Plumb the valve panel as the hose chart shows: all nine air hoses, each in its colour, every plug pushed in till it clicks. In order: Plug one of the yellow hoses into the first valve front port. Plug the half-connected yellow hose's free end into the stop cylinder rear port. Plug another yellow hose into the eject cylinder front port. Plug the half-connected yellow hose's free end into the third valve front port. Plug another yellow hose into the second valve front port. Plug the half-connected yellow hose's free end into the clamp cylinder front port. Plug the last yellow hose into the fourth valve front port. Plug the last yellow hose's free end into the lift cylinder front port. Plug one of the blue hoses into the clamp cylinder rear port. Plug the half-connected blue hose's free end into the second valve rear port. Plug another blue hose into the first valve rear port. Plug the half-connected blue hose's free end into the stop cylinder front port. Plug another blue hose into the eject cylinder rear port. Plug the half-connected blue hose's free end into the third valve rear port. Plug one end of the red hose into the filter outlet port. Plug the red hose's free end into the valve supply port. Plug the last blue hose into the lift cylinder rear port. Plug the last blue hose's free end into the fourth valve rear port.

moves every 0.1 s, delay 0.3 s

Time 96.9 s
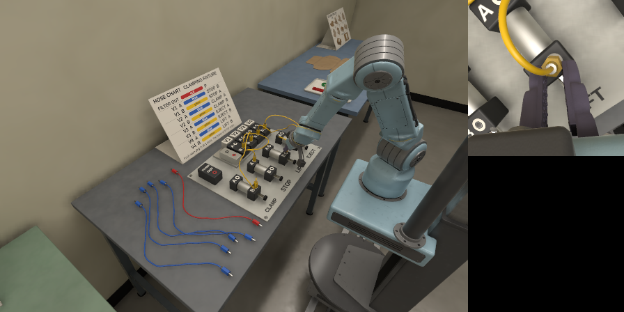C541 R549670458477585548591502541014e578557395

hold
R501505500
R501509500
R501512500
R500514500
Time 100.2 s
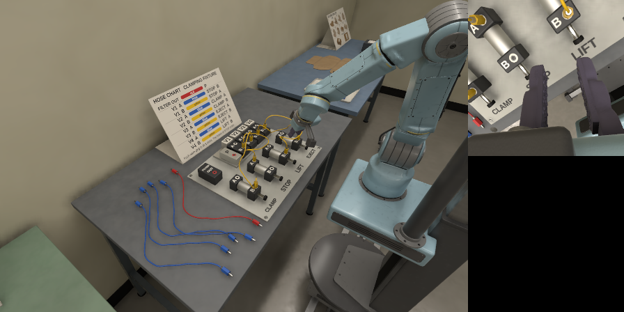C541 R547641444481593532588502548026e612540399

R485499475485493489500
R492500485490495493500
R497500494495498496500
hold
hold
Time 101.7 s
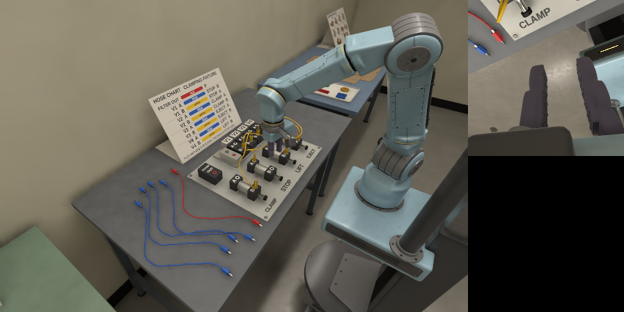C541 R525638409506599492578500563026e589545390

B500545500
B500535500
hold
hold
hold
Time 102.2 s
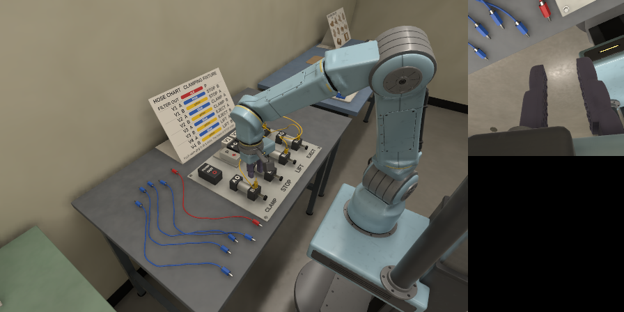C541 R508638385506599492578500563026e571545365

hold
hold
hold
hold
hold
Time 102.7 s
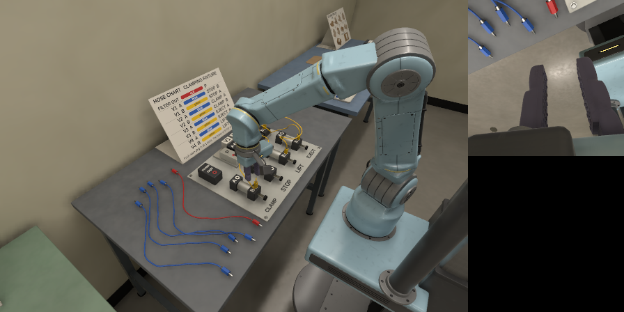C541 R507638384506599492578500563026e569545362

hold
R498497496499499499500
R494495490496498497500
R485496476493497494500
R477500462489495491500
R471505451485493491500
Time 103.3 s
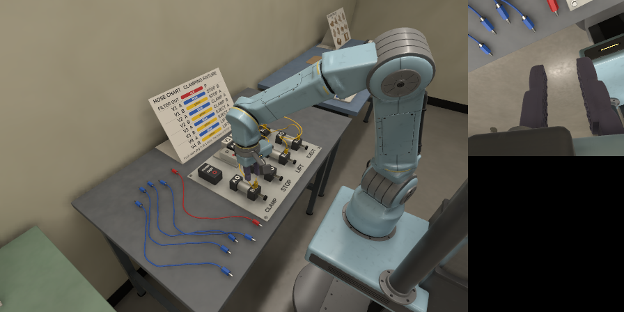C541 R506637383507599491577500564026e568545362

R469511447483492491500
R472522449483493489500
R476533453485493487500e451541490
R479542458487494485500
R483547462490495484500
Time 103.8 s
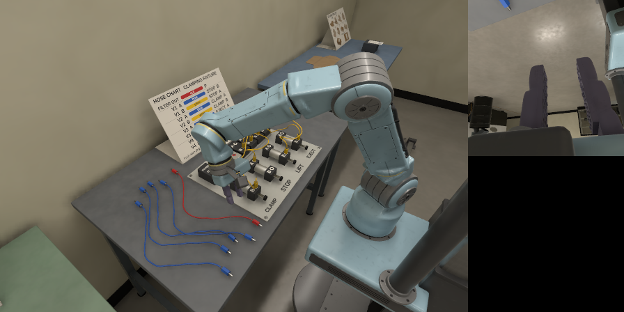C541 R493640359526592469569505572026e553554358

R486548470492496486500
R489546476494496489500
R494536485497497493500
R498523494
R500510499
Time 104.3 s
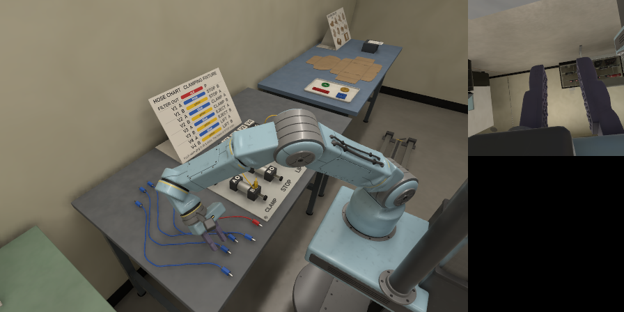C541 R483663339552574457563501578026e527580355

hold
hold
hold
hold
hold
R500500501
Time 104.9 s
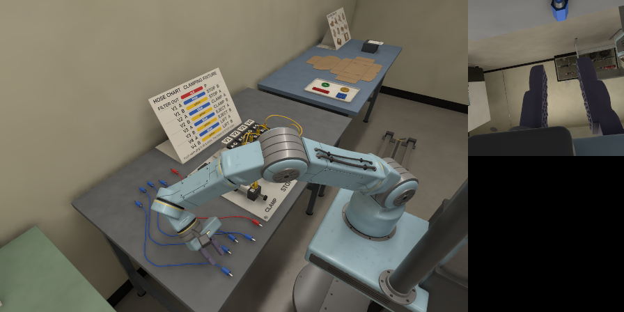C541 R482672336556571457561500579026e521590354

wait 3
R503506499498499497500
R506512498496499495500
R509519498493499492500
R512523497492499489500e486526506
R509523498493500491500
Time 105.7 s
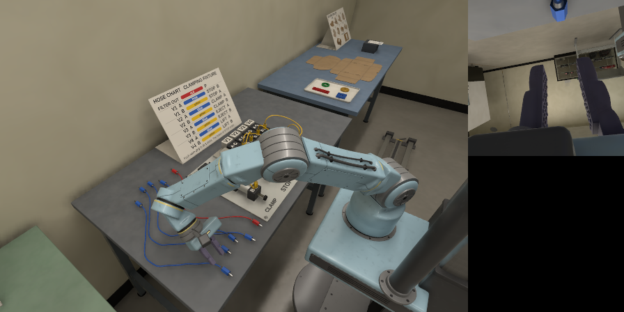C541 R482673336557569456561500579026e520591354

R507520498495500494500
R504513499498500497500
R502509499499500498500
hold
hold
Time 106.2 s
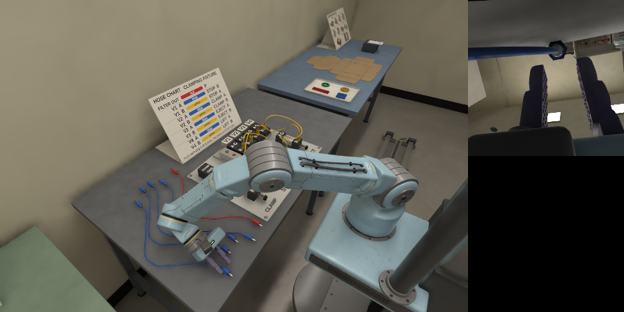C541 R487684335567554449560501580026e515602357

R500500500
hold
R500500500500500500474
hold
hold
hold
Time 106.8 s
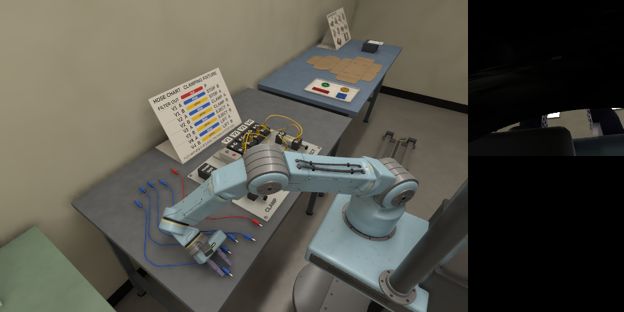C541 R488686335568553449560500580026e514604358

hold
hold
hold
hold
R500494500
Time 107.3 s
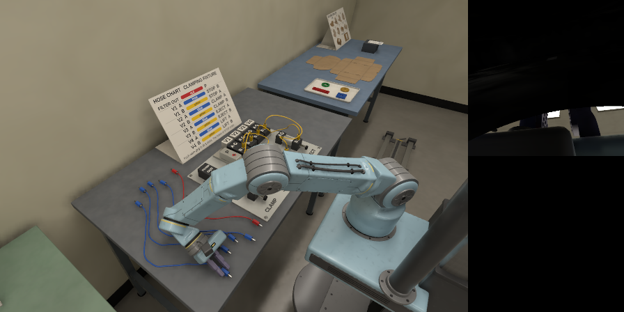C541 R488686335568553449560500580015e514604358

R500485501501500501500
R501469503503501503500
R503456506505503506500
R504449512509505511500
R506447516514507516500e543439487
R508446519516510518500e552439484
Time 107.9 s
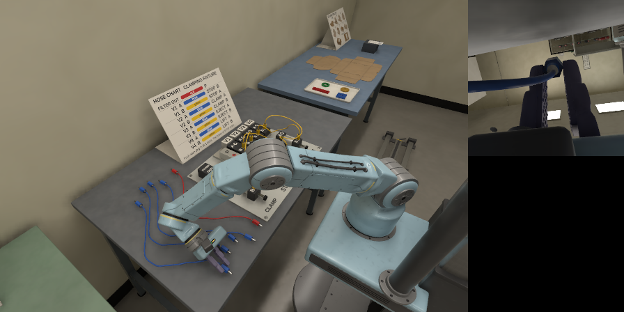C541 R488682335567554449560500580015e516598358

R510449521517511518500
R513454527518511517500
R515462532519511516500
R512478545521511515500
R507495557523511514500
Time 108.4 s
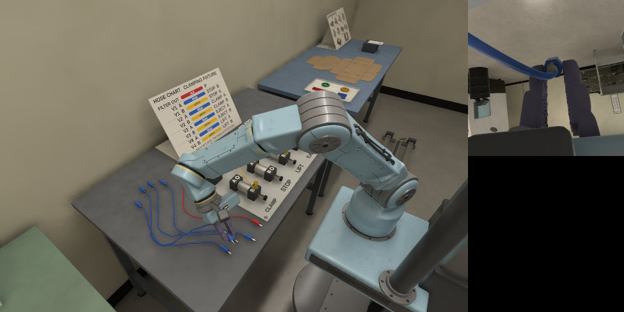C541 R491651345539582459572500569015e540566352

R500507563523511512500e514494494
R497512566523510511500e502501490
R497513568524510511500e496505489
R499511568524511511500e493509487
R500510567525511510500
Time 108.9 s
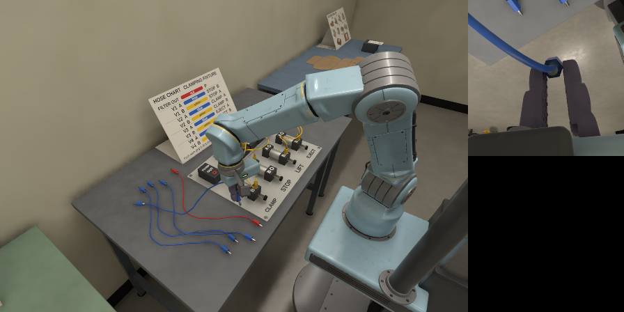C541 R496641370508599489585499552015e560552352

R501512567525510509500
R502521559522509508500
R503531548518508506500
R502538530513505504500
R501540515507502502500
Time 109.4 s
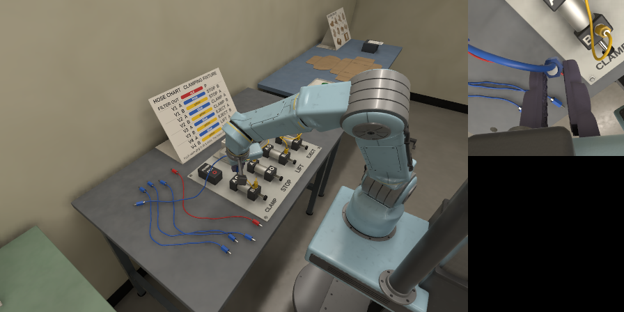C541 R496647403492596529594497535014e555557346

R500530506503501500500
R500519502
R500509499
hold
hold
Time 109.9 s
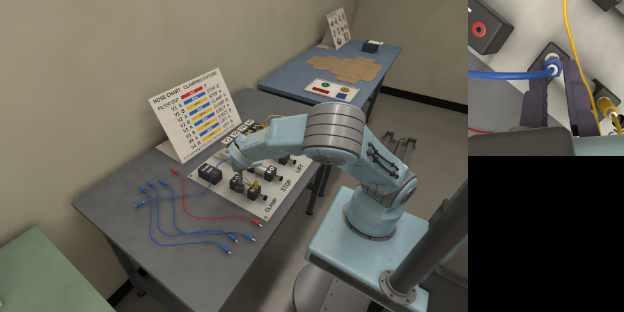C541 R497664422488585551597498525015e540570344

hold
R499502500500500501500
R498505500
R498507500500500501500
R499508499
R500507499
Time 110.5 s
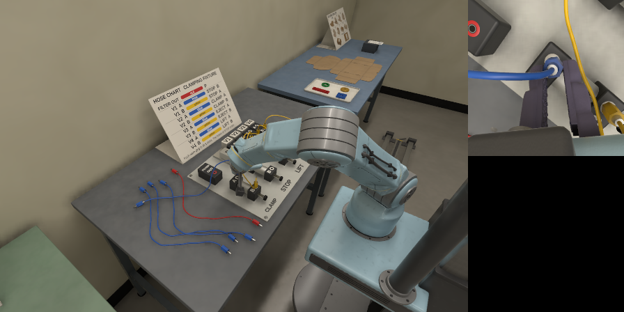C541 R497668422489585551597498524014e539571344

R500505500
hold
hold
R500507500
R500512500
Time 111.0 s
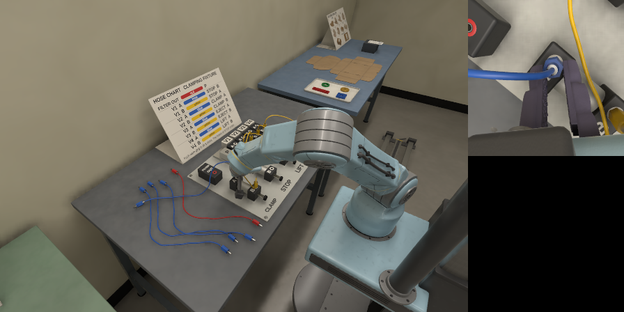C541 R496671422488585552597499524014e537573345

R500513500
R500515499
R500512500
hold
R501505500
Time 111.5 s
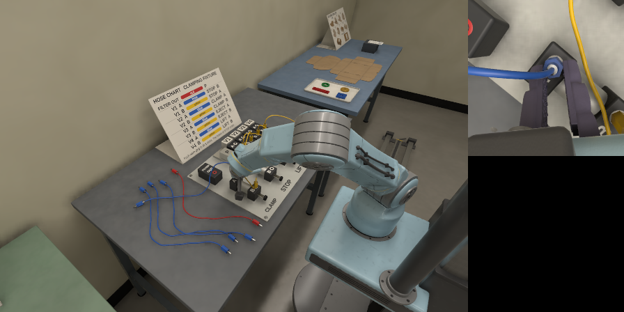C541 R496673422487584552597499525015e536574345

R500501499
hold
hold
R499501500499500500511
R497501499
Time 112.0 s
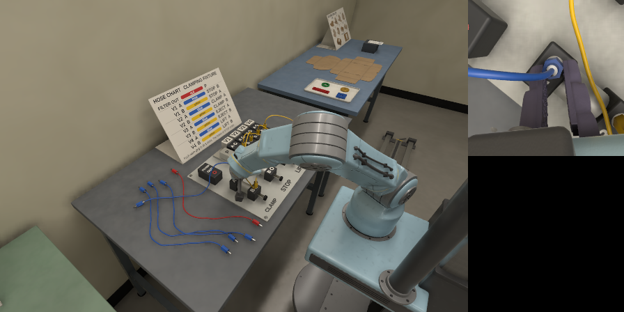C541 R496674422488584552597499525015e535574345

hold
hold
hold
hold
R500500500
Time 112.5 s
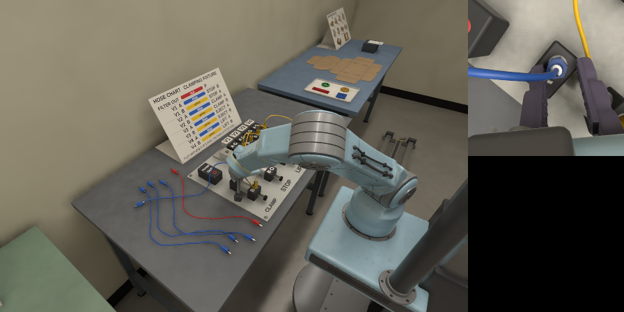C541 R495674421488585552597499525026e535574346

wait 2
R501494497
R501486493
R502472487
R502460483499501500500
R496453485496503500500
R486454491492505500500
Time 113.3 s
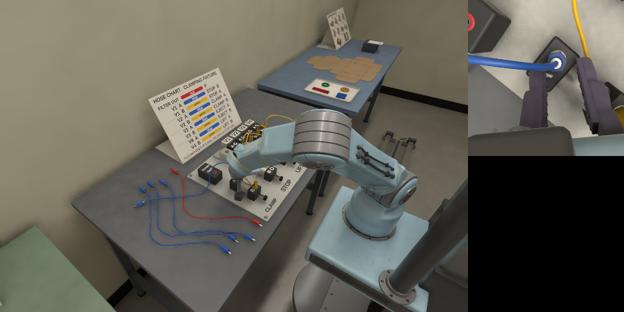C541 R496671420488585551597499525026e537573344

R471469496487509501500
R458486498482513503500
R449500499480516503500
R447508498479517504500
R447513497478517504500e462527536
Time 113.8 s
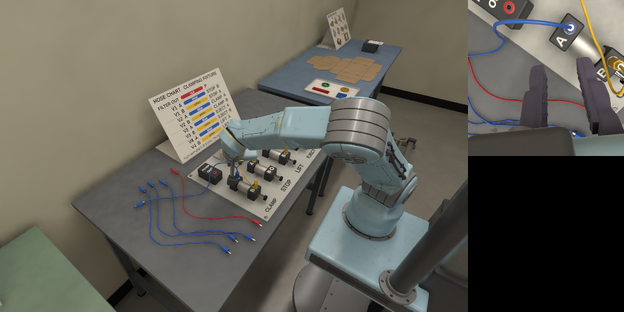C541 R490649413490590542599503517026e547565342

R449514497478517503500
R451514497479517503500
R453513498479517503500
R454513497479518505500
R454514497480519506500
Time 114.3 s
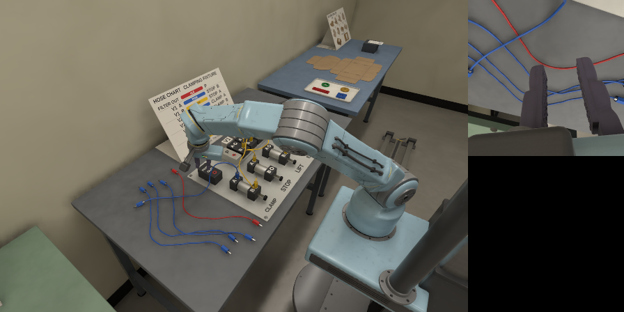C541 R462653411493600507598508483026e528577360

R453514496480520507500
R453514497481520509500
R452515497483520512500
R453515497484520513500
R457518497485520514500
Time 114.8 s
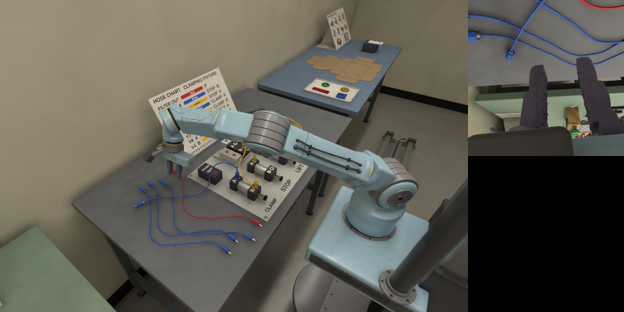C541 R437659409481595474586503448026e515595380

R462520499486518515500
R474518499490512512500
R486515501494507509500
R495509501497503505500
hold
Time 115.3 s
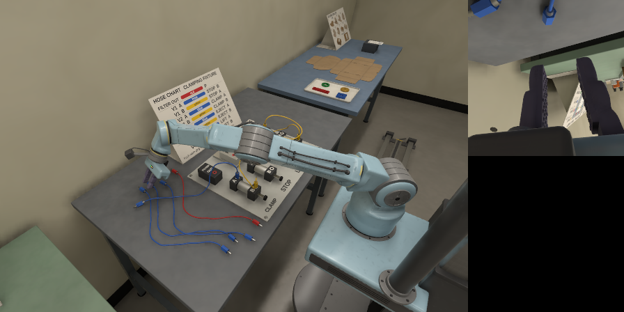C541 R416667407453580462564500423026e510610389

hold
hold
R498505497499502502500
R497511494497504504500e499503490
R495519490496507507500e498503488
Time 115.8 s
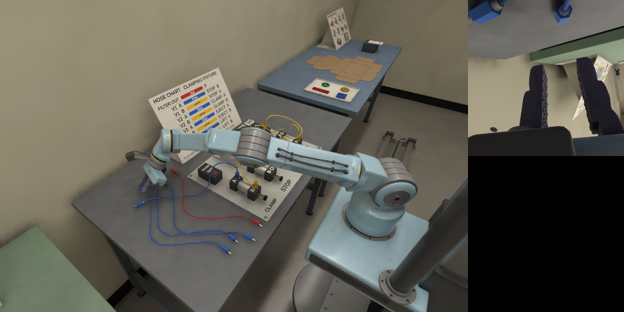C541 R410672407442571460557500418026e509613390

R495523488496508508500e498503489
R496523491496506507500
R497519494498503504500
R498514497499501502500
R498509497
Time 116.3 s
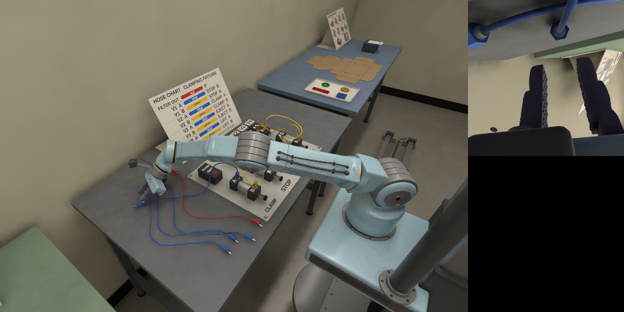C541 R409679404432563462549500413026e508614386

R499504500
hold
hold
hold
R500500500500500501474
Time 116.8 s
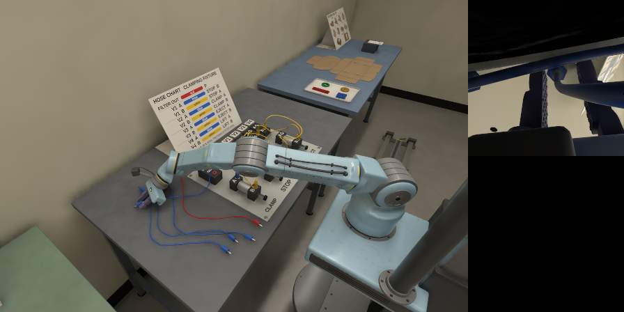C541 R407686402429559463546500411026e508618386

hold
hold
hold
hold
hold
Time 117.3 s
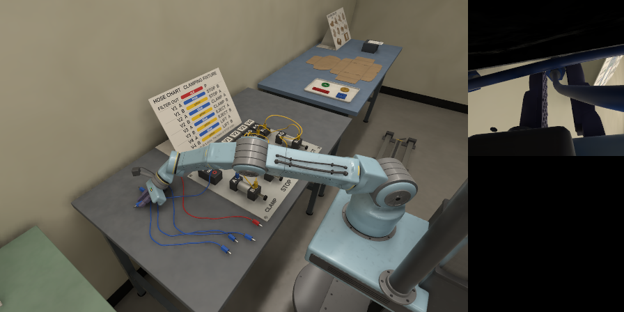C541 R407686402428559463546501411016e508618386

hold
hold
R501494501500501499500
R503486503500503498500
R512475510501508497500
R522468519501512495500
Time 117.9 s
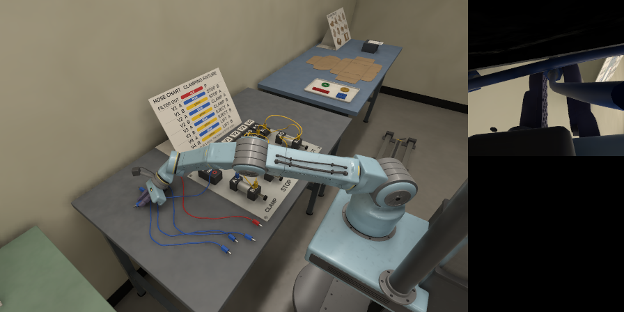C541 R407686402428559463546500411014e508618386

R533465528501516492500e515454484
R541468535501519491500e518454483
R545471537500520490500e519458488
R546473540499519489500e518464493
R546476543500517487500e516472497
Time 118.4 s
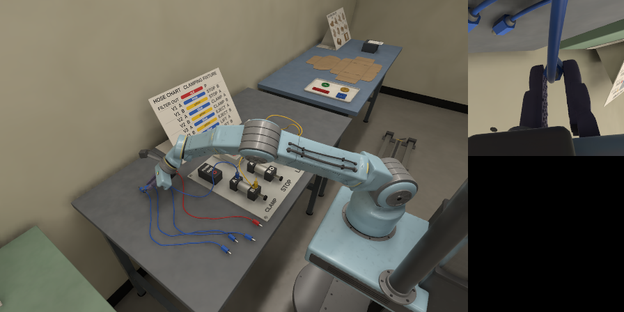C541 R419671412428566479527498404014e512601381

R546478544500515485500e513479501
R544481545499513483500
R544483548499511481500
R543486550499507479500
R541488551498504477500
